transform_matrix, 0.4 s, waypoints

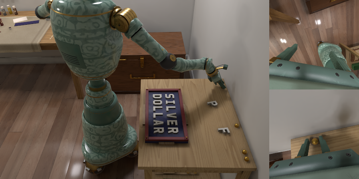R 375 -735 24, 31 -53 -79, -87 -50 0, 34. L 349 383 73, 0 0 -100, 0 -100 0, 110. Base. Camera -925 -943 1055, 62 43 -65, 53 -84 -5
right matrix: 0.392 -0.867 0.307 0.375 -0.684 -0.498 -0.534 -0.735 0.616 -0.001 -0.788 0.024; gripper: 0.034
left matrix: 1.000 0.001 -0.001 0.349 0.001 -1.000 0.000 0.383 -0.001 0.000 -1.000 0.073; gripper: 0.110
base: 0.000 0.000 0.000

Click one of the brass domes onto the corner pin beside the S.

right matrix: 0.391 -0.868 0.307 0.375 -0.684 -0.497 -0.534 -0.735 0.616 -0.001 -0.787 0.018
